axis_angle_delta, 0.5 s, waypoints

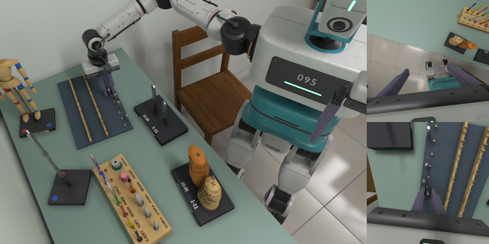R 224 -693 29, 0 0 -100, 83 -55 0, 21. L 349 128 418, 0 0 -100, 0 -100 0, 128. Base. Camera 761 -12 884, -52 -31 -80, -51 86 0

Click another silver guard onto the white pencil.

right position: 0.0 0.0 -0.1; gripper: 0.3
left position: 0.0 0.0 0.0
base: 0.0 0.0 0.0
